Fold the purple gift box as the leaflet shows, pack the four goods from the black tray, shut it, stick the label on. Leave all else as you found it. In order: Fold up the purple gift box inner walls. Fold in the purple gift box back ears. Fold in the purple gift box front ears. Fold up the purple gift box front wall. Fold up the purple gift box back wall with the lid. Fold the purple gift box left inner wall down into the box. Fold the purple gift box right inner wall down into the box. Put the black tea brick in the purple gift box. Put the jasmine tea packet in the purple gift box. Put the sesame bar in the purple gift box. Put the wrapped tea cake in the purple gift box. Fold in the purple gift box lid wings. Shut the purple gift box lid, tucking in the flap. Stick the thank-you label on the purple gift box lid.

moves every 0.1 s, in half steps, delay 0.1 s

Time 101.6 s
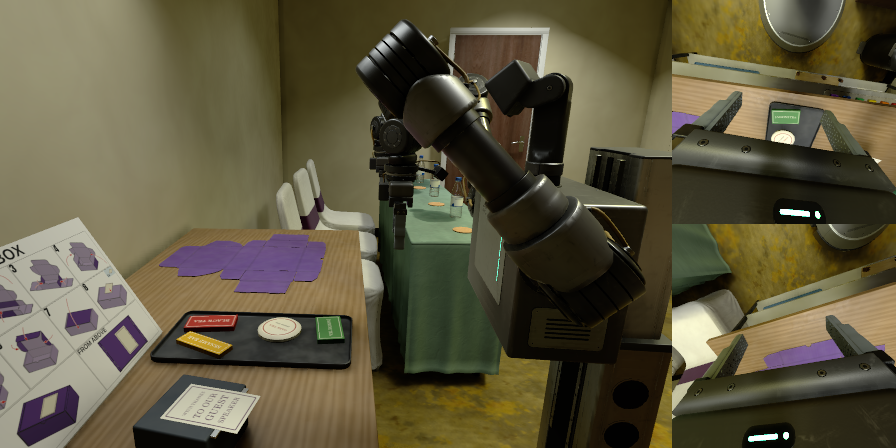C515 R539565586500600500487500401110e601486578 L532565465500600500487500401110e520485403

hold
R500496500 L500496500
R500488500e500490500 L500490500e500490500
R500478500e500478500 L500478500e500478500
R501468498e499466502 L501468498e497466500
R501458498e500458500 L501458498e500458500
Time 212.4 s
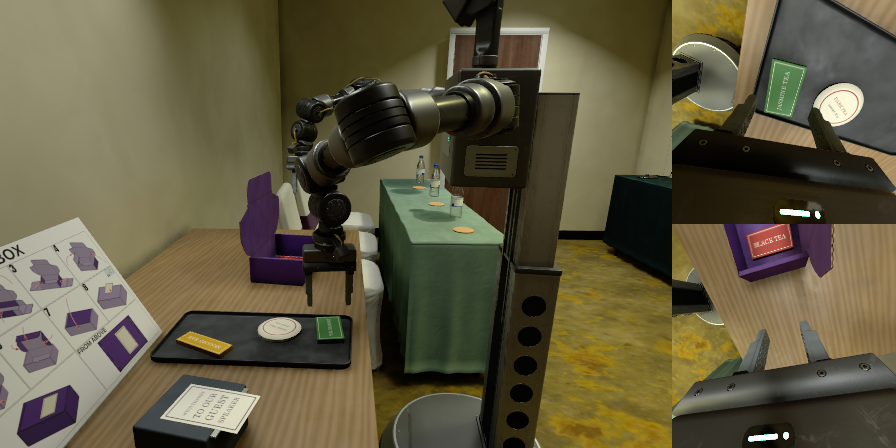C515 R472569616497597474402502518044e527481658 L495602460500600501400500493072e512503408

L504556501
L503548500
L501540498e494516508
L500524500e494510508
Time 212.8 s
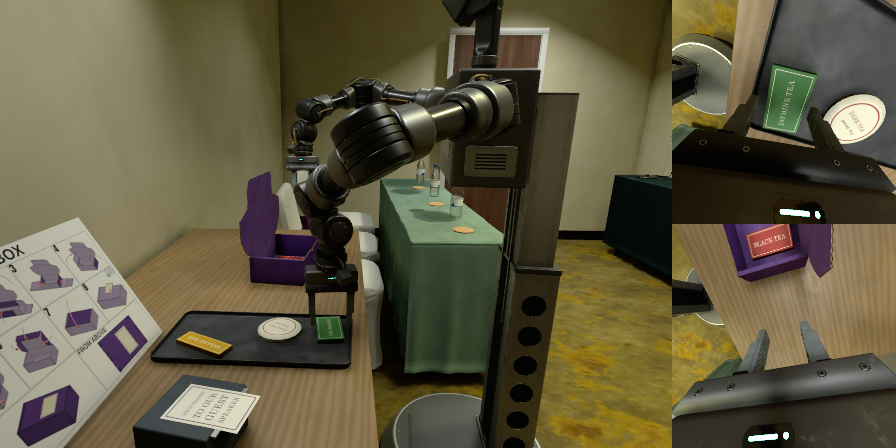C515 R471569616497597474402502518044e527481658 L496613460500600501400500493069e511510410

hold
L500502500500500500492
hold
hold
hold
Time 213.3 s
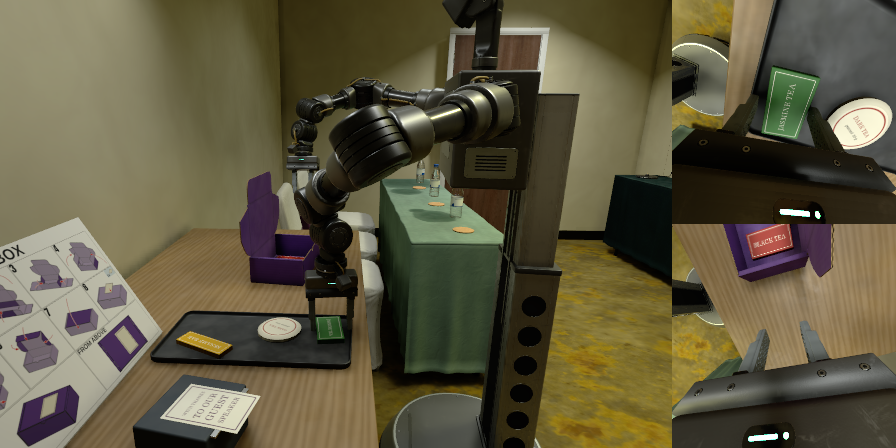C515 R471569616497597474402502518044e528482658 L496615460501600500400501493069e510511411

L497502500500500503492
hold
L499502502499500502492
hold
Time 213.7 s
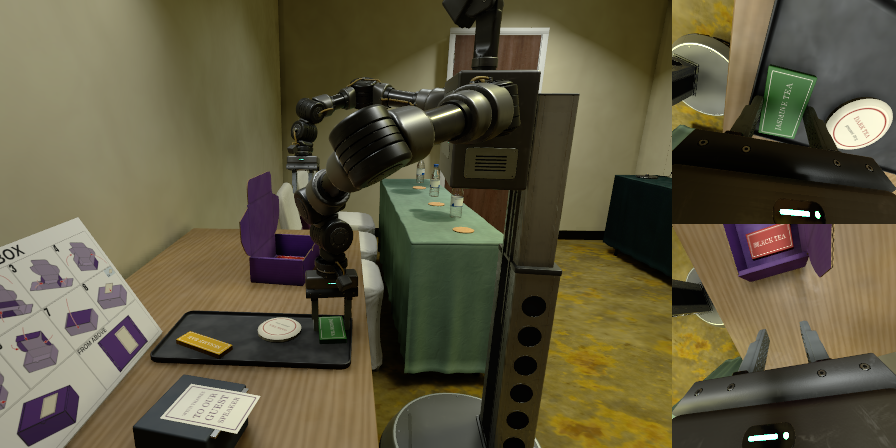C515 R471569616497597474402502518044e528482658 L496615460501600500400501493057e510511410

hold
hold
L498468503502494501500
L493432512503484500500
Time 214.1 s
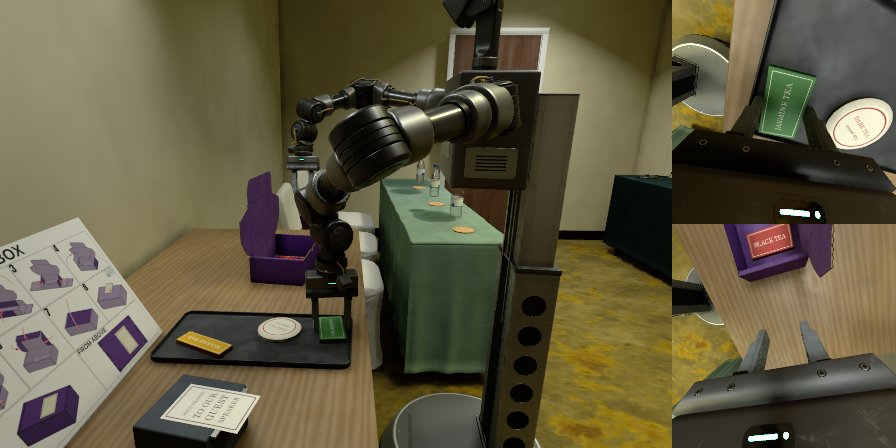C515 R471569616497597474402502518044e528482658 L496615460501600500400500493056e510511411

L482408544507464498500
L471410580509444494500
L458424611509438492500e440464568
L449442627508440493500e430474592
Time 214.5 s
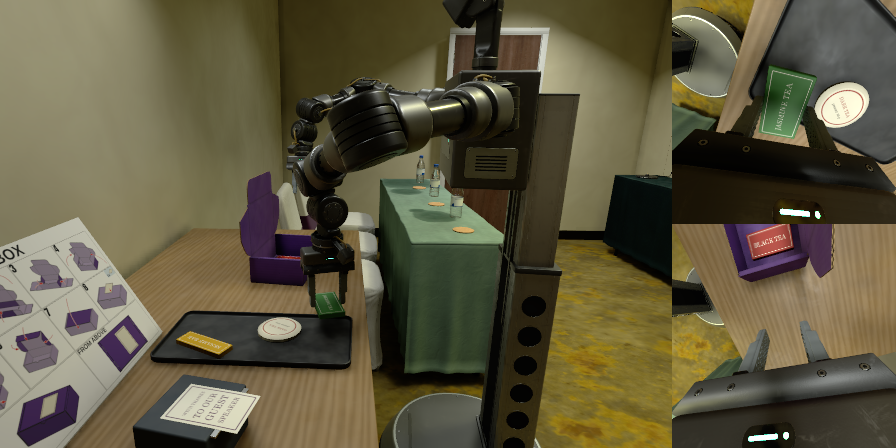C515 R472569616497597474402502518044e528482658 L493600467501600504404502472056e508505412

L445460633505446494500e428484608
L443468635504450495500e433488615
L446476634501452496500
L446480634500454497500
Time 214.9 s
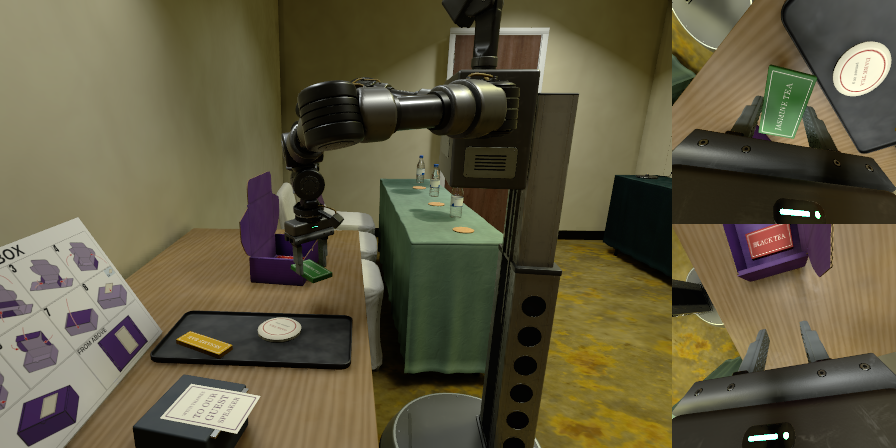C515 R471569616497597474402502518044e528482658 L483591493503600509422508438056e494500432

L446484634498456499500e459490634
L446492634497458498500e465482646
L445496636496458499500e476484654
L445504633493456502500
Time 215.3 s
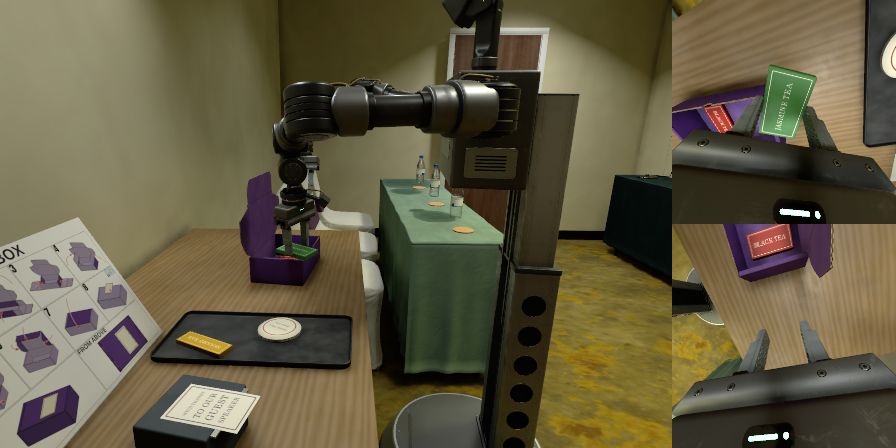C515 R471569616497597474402502518044e527481658 L472588519504600508444509417056e486498459

L447514630489450505500
L456526614486448505500
L473520574489464505500
L488508531495484504500
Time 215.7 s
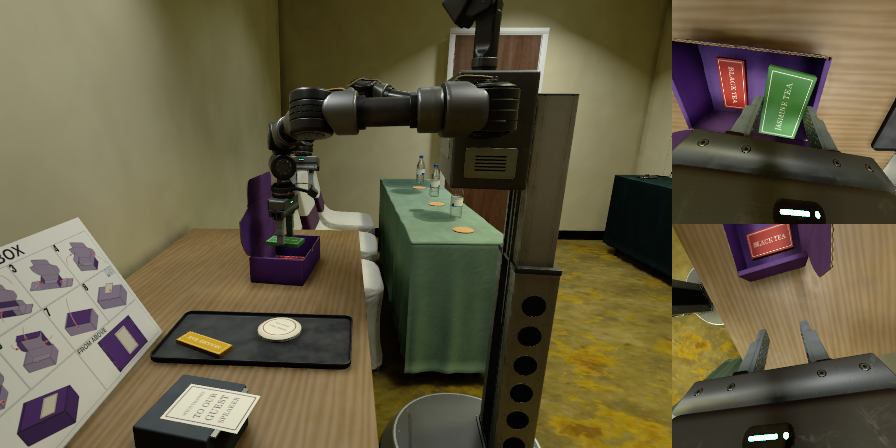C515 R471569616497597474402502518044e528482658 L463590544501600502474502404056e486501491

hold
L500500493502500501500
hold
hold
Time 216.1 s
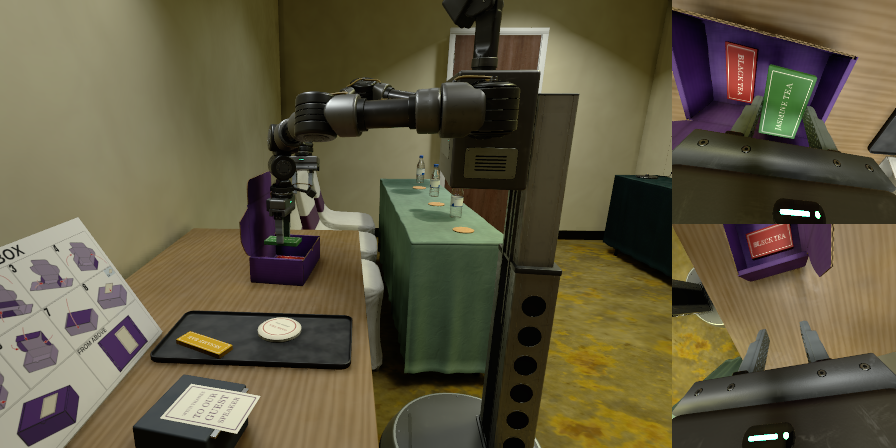C515 R471569616497597474402502518044e528482658 L461591548500600500481500402056e488502498

L499544502
L498586499
L500606497
L498594496
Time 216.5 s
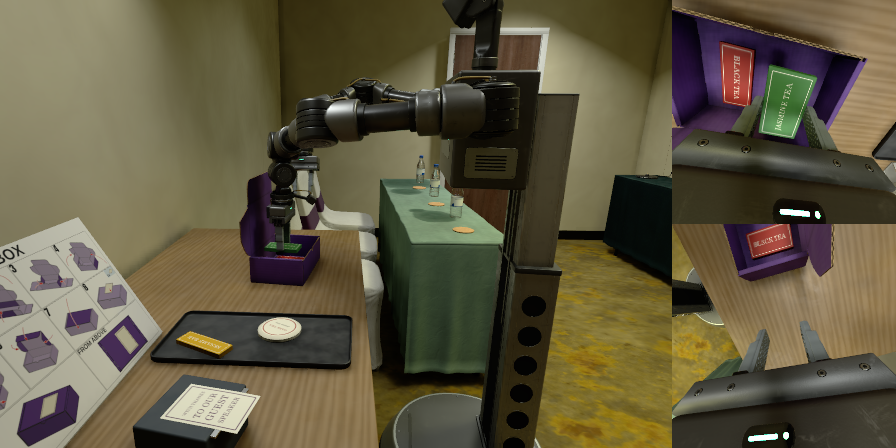C515 R472569616497597474402502518044e528482658 L461599548500600500481500402056e488507499

L500574497e513544519
L500550500500502500511
L502526501
L502510501
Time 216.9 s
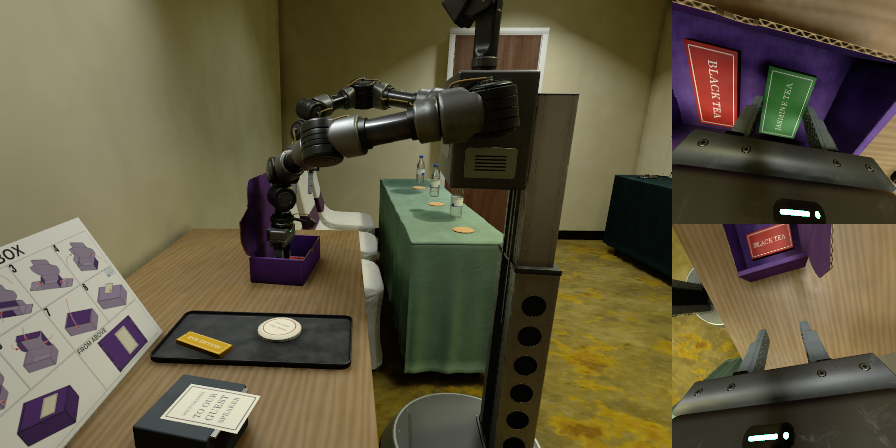C515 R471569616497597474402502518044e527482658 L461614548500600500480500402056e491517503

hold
hold
hold
hold
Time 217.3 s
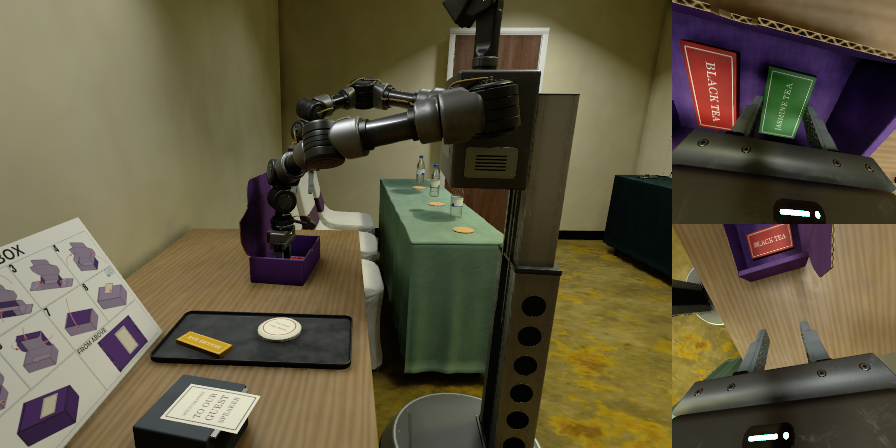C515 R471569616497597474402502518044e527482658 L461615548500600500480500402056e492518504

hold
hold
hold
L500466500
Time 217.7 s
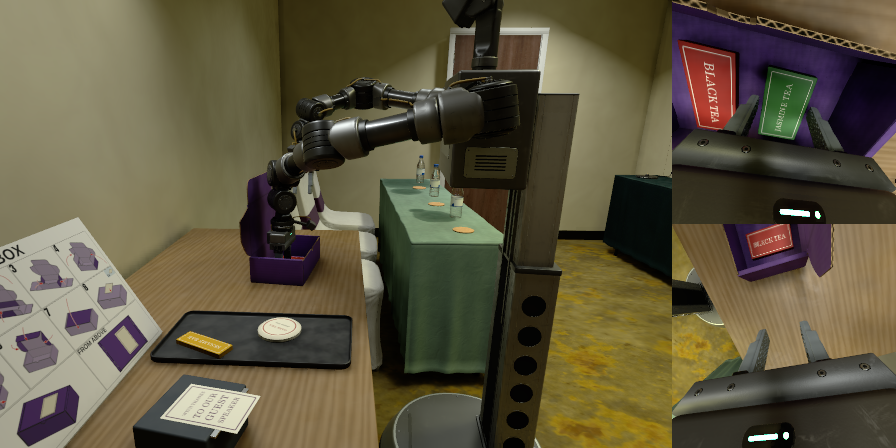C515 R471569616497597474402502518044e527482658 L461616548500600500480500402067e492518504

L500428500500500500492
L501390498502500501500
L502380487502502501500
L499400447505506504492e474426411
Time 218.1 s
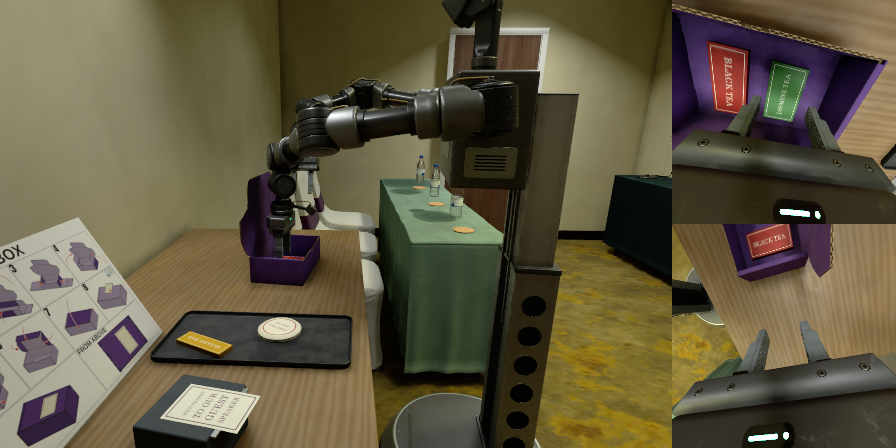C515 R471569616497597474402502518044e527482658 L461601548499600501480501402059e489510499

L493432405508512506494
L486464371508514506500
L476480363508512503500
L471492360505510504500
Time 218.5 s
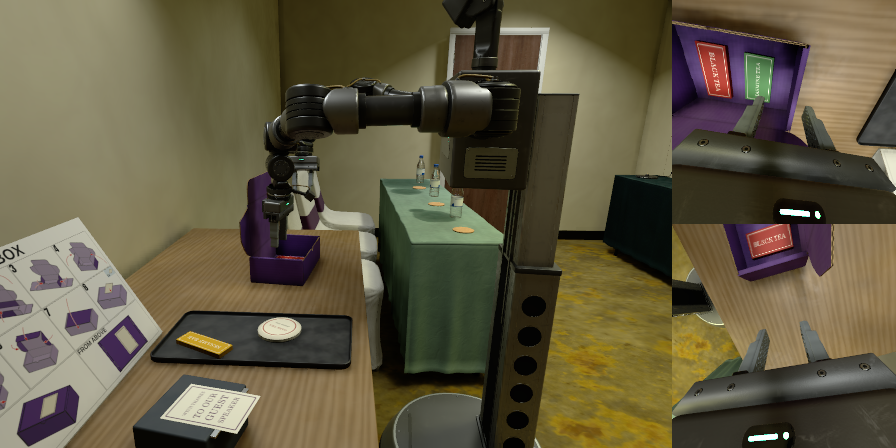C515 R471569616497597474402502518044e528482658 L459588530495600506472504404053e485499477

L469498366505510504500e517486376
L469502366502510504500
L468502365502508504500
L465506362499508504500
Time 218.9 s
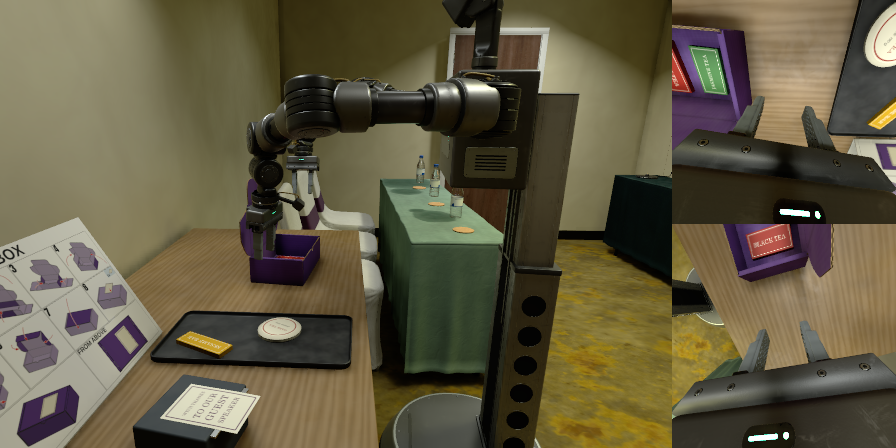C515 R471569616497597474402502518044e527482658 L453588503493599509466506406053e487497452

L462510366499508504500
L462512366499508504500e529498427
L461514367499508504500e529502437
L460516369498508506500e526504447
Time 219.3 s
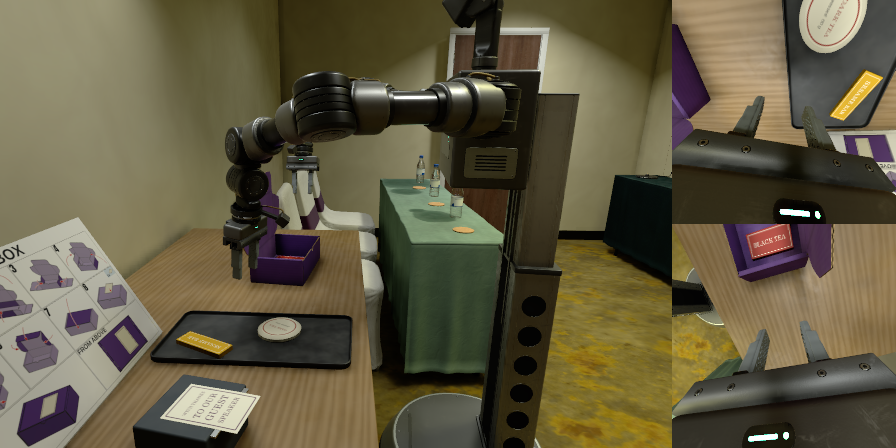C515 R471569616497597474402502518044e528482658 L445590476491599509461505408053e493497435

L459524370498508506500e520512460
L454536377497510508500e511518478
L450544389495512506500
L465534430
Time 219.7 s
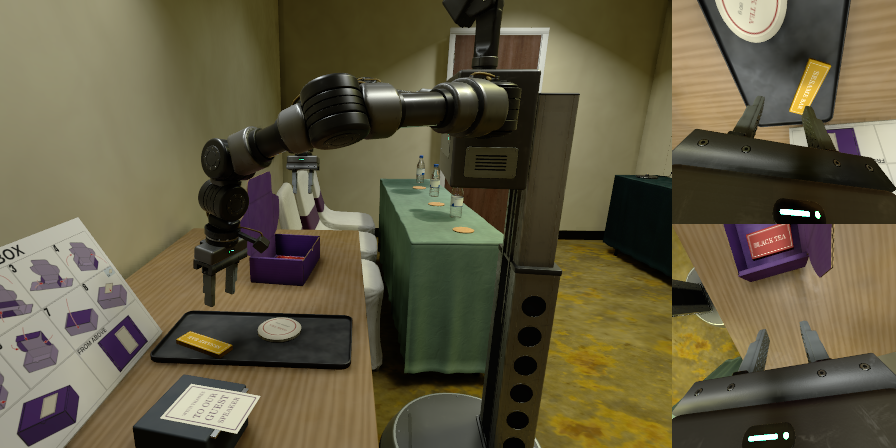C515 R471569616497597474402502518044e528481658 L436595451487599509455502411053e497499427

L483514473498504503500
hold
hold
hold
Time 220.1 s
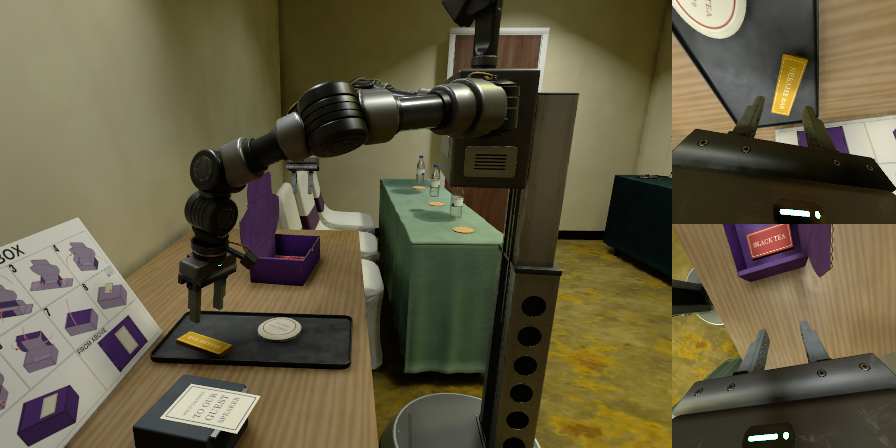C515 R471569616498597474402502518044e527481658 L433598445486599508452500412053e497502428

hold
L500502500
L500502500
L500502500
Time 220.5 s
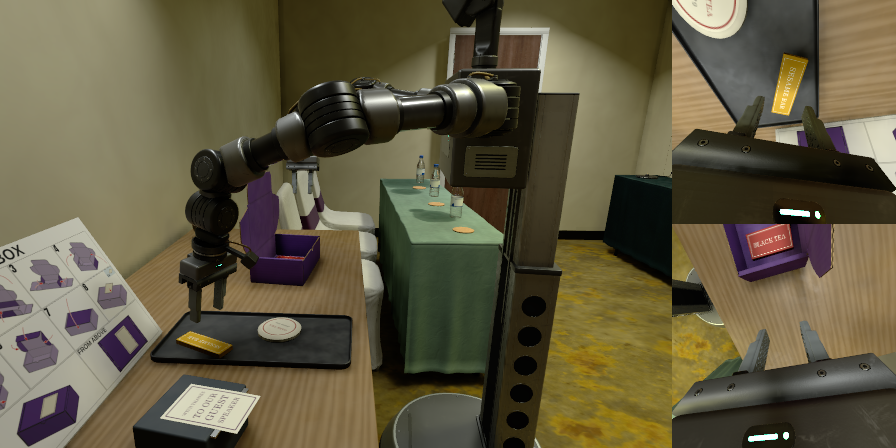C515 R471569616497597474402502518044e527481658 L433598445486599508452500412053e497502427

hold
hold
hold
L494528501
L489554502
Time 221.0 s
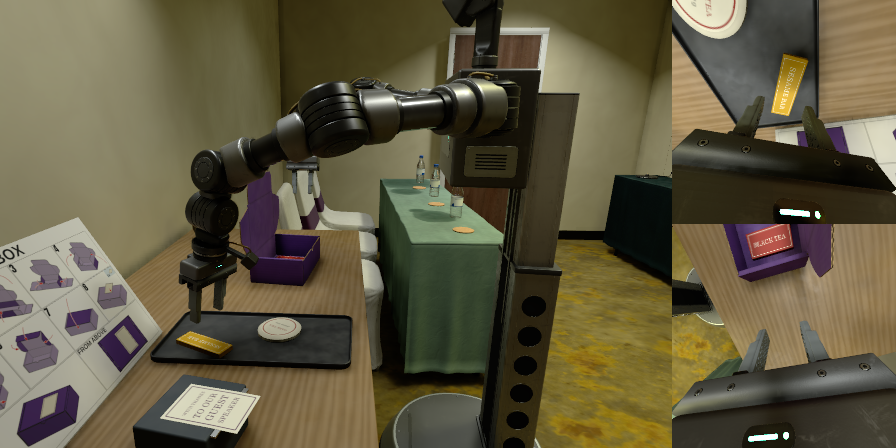C515 R471569616497597474402502518044e527481658 L433598445486599508452500412053e497502428

L490564503500502500500
L493554500
L497548500
L500540500
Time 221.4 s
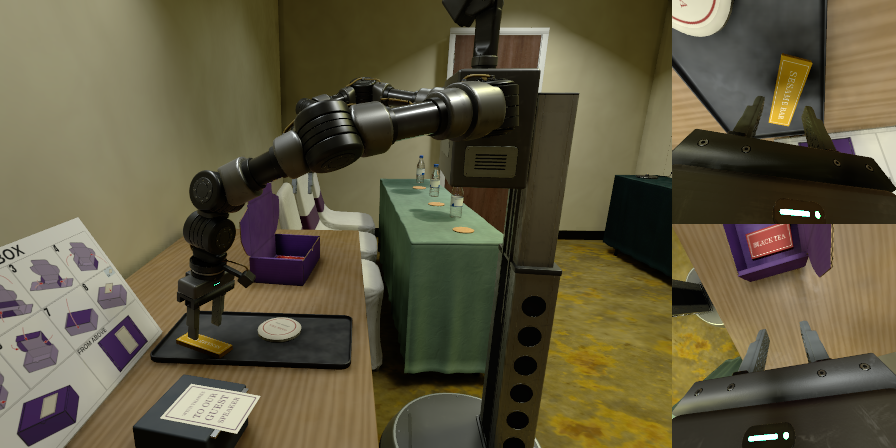C515 R471569616497597474402502518044e527481658 L431609445486599508451500413053e495510433

L500524500
hold
L500502500
L500500500500500500492
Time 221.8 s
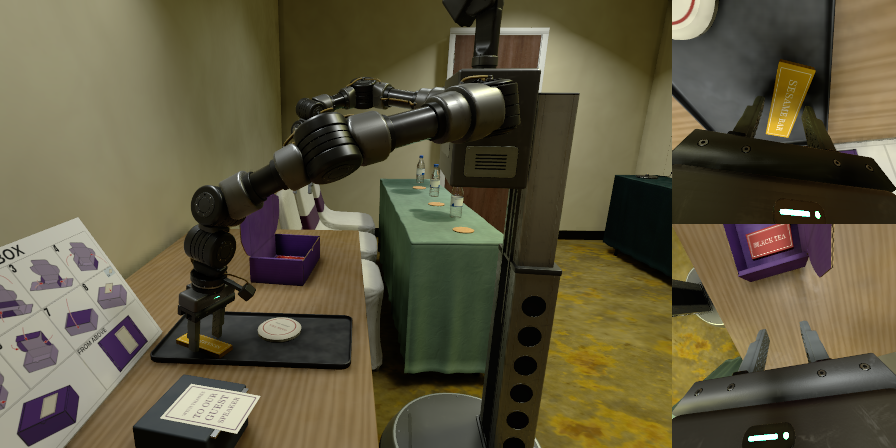C515 R471569616497597474402502518044e527481658 L431615445486599508451500413053e494514436

hold
hold
L502500501500500500492
L502500501500500500492
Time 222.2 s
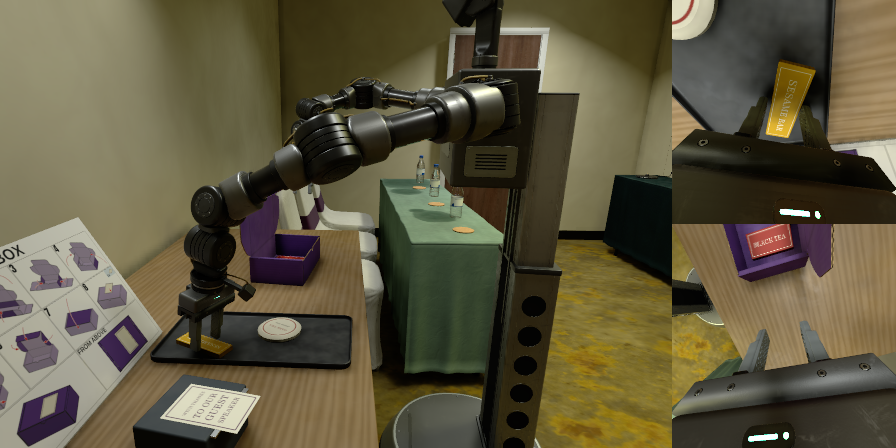C515 R471569616497597474402502518044e527481658 L431615445486599508451500413042e494514436

L500498500500500500492
hold
hold
L500500500500500500492
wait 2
L503466502501498498500
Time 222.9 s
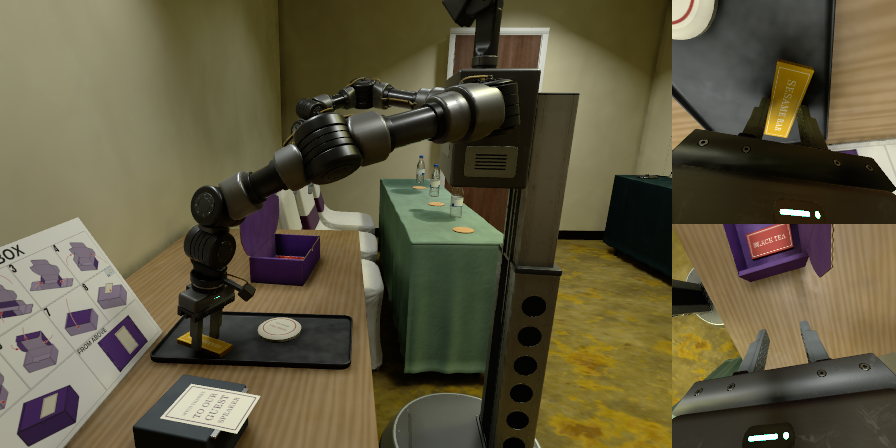C515 R471569616497597474402502518044e527481658 L431615445486599508451500413039e494514436

L509434512503492492500
L525414543510482483500
L546420583515472473500e492450504
L555432610513470472500e489458512
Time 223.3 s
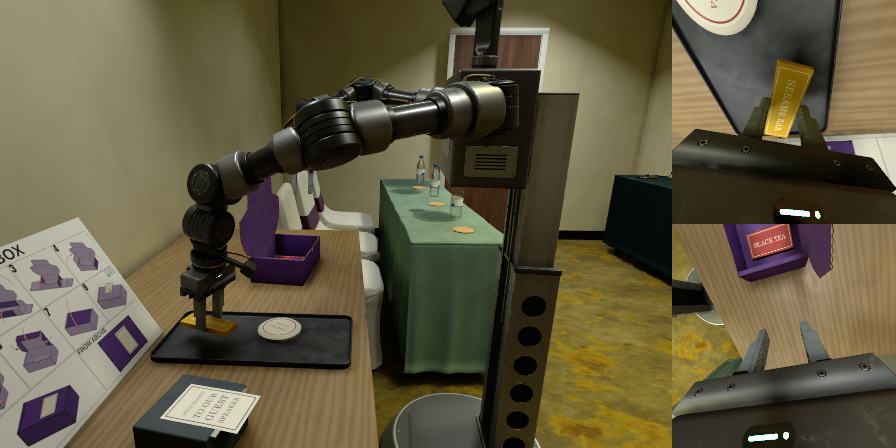C515 R471569616497597474402502518044e527481658 L434603450492599511459507409039e494508433

L560446624512474474500e488468516
L560458628510478480500
L558464630507480483500
L556470630504484488500
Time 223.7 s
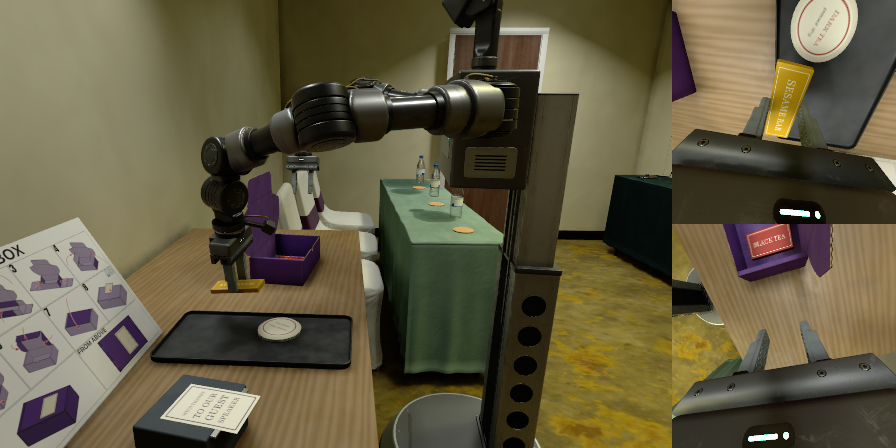C515 R471569616497597474402502518044e528482658 L445593474504598518477518404039e493501435

L555472635502486491500
L552478635501488496500e479500549
L549482633498492499500e481496560
L545486635496494502500e478496578
